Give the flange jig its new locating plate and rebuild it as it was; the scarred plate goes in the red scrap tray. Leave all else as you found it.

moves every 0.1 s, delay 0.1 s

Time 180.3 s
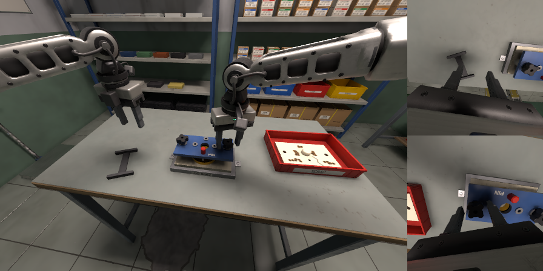C540 R518577331500600500405500469053e578504296 L441564343500600500596500472053e393520290 E501540

R500500500500444500500
R500500500500444500500e503506501
R500500500500443500500
R499500500500443500500
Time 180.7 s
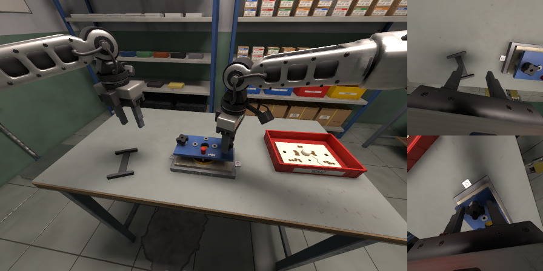C540 R518577331500600500461500408053e580509297 L441564343500600500596500472053e393520290 E501540

R500500500500444500500
R500500500500444500500
R500500500500443500500e502506501
R500500501500443500500
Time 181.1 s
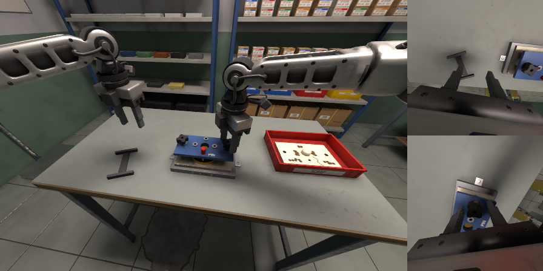C540 R518577331500600500544500410053e581513298 L441564343500600500596500472053e393520290 E501540

R500500500500444500500
R500500500500444500500e503505500
R500500500500447500460
R500500500500467500460
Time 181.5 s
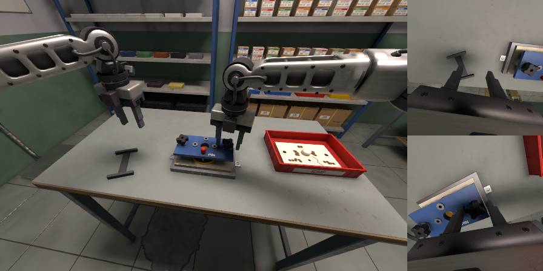C540 R518577331500600500597500475053e582515298 L441565343500600500596500472053e393520290 E501540

R500501500500488500465
hold
R501501500500504500500
R501501500500524500500
